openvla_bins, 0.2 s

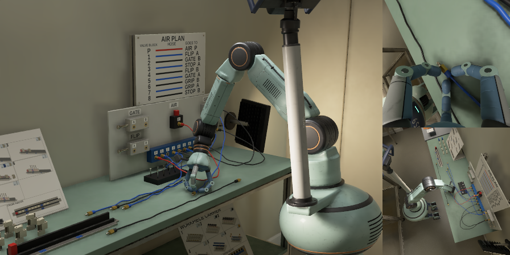R 15 243 1926, -14 94 -32, 23 35 91, 23, tips 0 -19 132, 17 9 132, -17 10 132. Base. Camera 659, 1 -98 -21

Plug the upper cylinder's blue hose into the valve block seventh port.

128 132 128 128 127 129 27 128 131 128 125 126 128 132 126 128 128 128 128
